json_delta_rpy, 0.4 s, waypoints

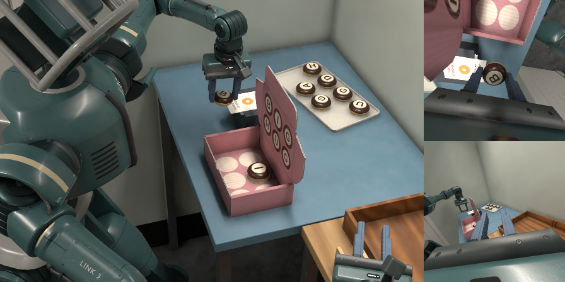R 623 -150 1125, -2 100 0, 100 2 1, 28. L 252 386 954, -10 5 -99, -88 -47 6, 50. Base. Camera 541 -848 1877, -19 74 -65, 97 24 -1

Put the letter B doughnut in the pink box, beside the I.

{"right": {"position": {"x": 0.7, "y": -0.2, "z": -0.1}}, "left": {"position": {"x": 49.7, "y": -80.2, "z": -31.7}, "rotation": {"roll": 7.0, "pitch": 2.8, "yaw": -32.2}}, "base": {"forward": -0.4, "left": 0.1, "turn_left": 0.0}}
